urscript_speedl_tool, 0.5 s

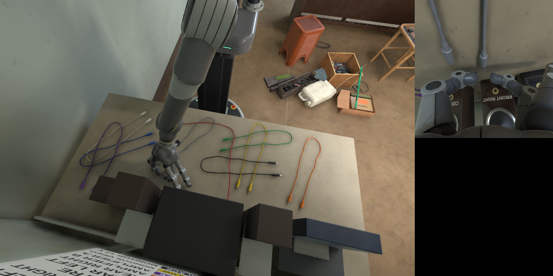R -204 845 216, -22 81 -54, 84 -12 -53, 22, tips 0 -24 158, 30 125 157, 0 22 160, -30 124 157. Base. Camera 863, 0 90 43, 100 0 0

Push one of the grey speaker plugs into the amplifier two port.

speedl(in_tool([0.044, -0.002, -0.007, 0.00, 0.00, -0.02]), a=5)
rq_move(218)
set_thumb([0.000, 0.000, 0.000])
set_index([0.000, 0.000, 0.000])
set_middle([0.000, 0.000, 0.000])
set_ring([0.000, 0.000, 0.000])
set_base([0.000, 0.000, 0.000])
